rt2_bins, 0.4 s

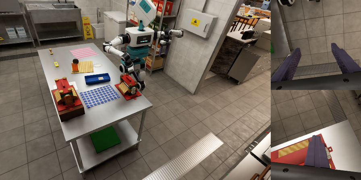R 577 -355 187, 22 44 -87, 88 -48 -2, 0. L 372 125 266, 0 0 -100, -1 100 0, 80. Base. Camera 1503 -1068 1005, -62 47 -63, 54 84 10

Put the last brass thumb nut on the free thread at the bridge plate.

0 128 128 128 128 128 128 175 128 128 128 128 128 128 95 128 128 128
